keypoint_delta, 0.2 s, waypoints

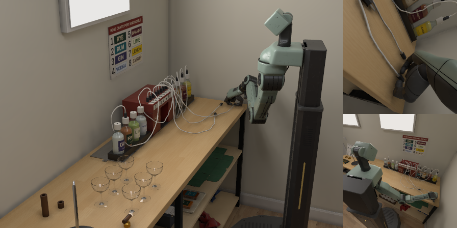R 440 1123 3031, 18 90 40, -92 0 40, 12, tips 22 35 128, 24 78 130, 8 52 90, -13 48 80. Base. Camera 1125, 0 37 93, 100 0 0

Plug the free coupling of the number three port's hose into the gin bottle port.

R500502499505501498497501501t500500500i500500500m500500500r500500500 B500500500
